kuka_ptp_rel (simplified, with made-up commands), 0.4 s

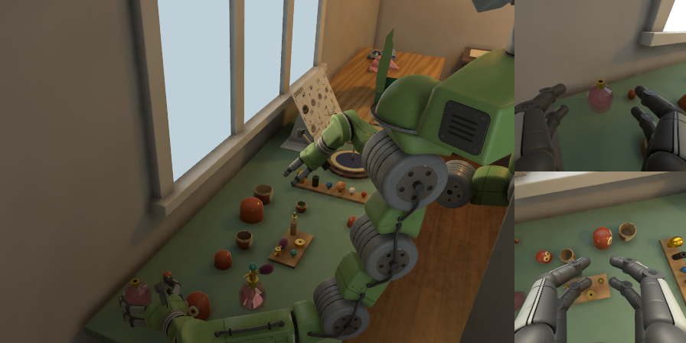R joints -22 -23 84 50 153 89 -115, 588 2 1054, 55 21 -81, 34 -94 -1, 27, tips 18 -21 147, 18 22 146, -18 21 147, -18 -21 147. L joints 63 3 7 75 95 -72 23, 493 537 927, 96 2 -27, 2 -100 1, 100, tips 18 58 146, 18 -58 147, -18 -58 147, -18 58 147. Torso joints 802. Base. Camera -319 790 1766, 70 -50 -51, -57 -82 2

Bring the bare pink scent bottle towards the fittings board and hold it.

R: PTP_REL {A1 -0.15, A2 0.12, A3 0.16, A4 -0.30, A5 -0.28, A6 0.36, A7 -0.87}
L: PTP_REL {A1 0.24, A2 0.35, A3 -0.01, A4 -0.39, A5 -0.10, A6 -0.80, A7 -0.04}
L: GRIP(99.8)
